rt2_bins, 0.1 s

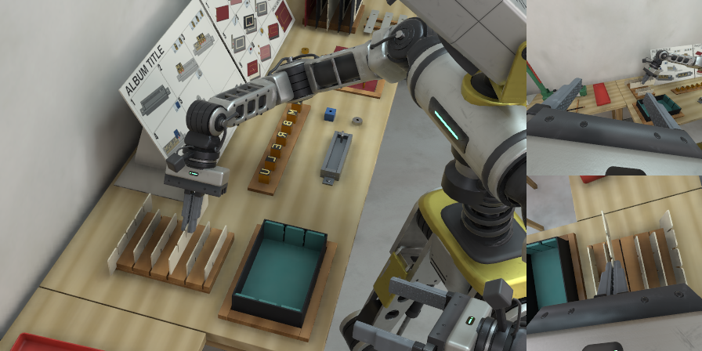R 503 -173 95, 29 41 -87, 82 -57 0, 2. L 356 286 357, 67 -73 -14, -74 -62 -28, 110. Base. Camera 687 748 1051, -25 -71 -66, -95 31 4

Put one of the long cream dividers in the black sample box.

0 114 137 128 128 128 128 254 128 128 128 128 128 128 0 128 128 128
